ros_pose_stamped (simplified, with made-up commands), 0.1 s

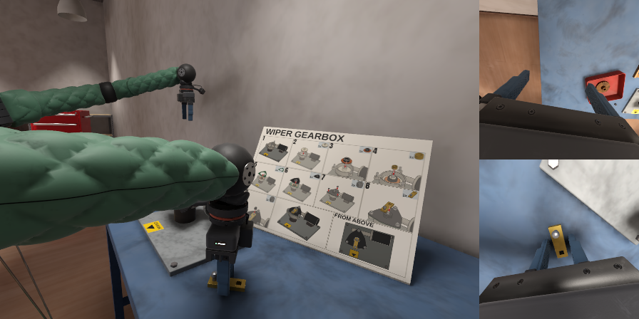R 669 -561 874, 0 0 -100, 56 83 0, 36. L 809 274 1124, 0 0 -100, 0 -100 0, 110. Camera 518 -903 1183, 44 87 -22, 90 -44 3
right_pose: {position: {x: 0.6691, y: -0.5615, z: 0.8742}, orientation: {x: -0.292, y: -0.956, z: 0.000, w: 0.000}}
right_gripper: {position: 0.0362}
left_pose: {position: {x: 0.8088, y: 0.2742, z: 1.1239}, orientation: {x: -1.000, y: 0.000, z: 0.001, w: 0.001}}
left_gripper: {position: 0.1100}

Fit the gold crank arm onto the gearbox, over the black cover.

right_pose: {position: {x: 0.6691, y: -0.5622, z: 0.8742}, orientation: {x: -0.292, y: -0.956, z: -0.001, w: 0.000}}
right_gripper: {position: 0.0142}
left_pose: {position: {x: 0.8089, y: 0.2740, z: 1.1239}, orientation: {x: -1.000, y: 0.000, z: 0.000, w: 0.001}}
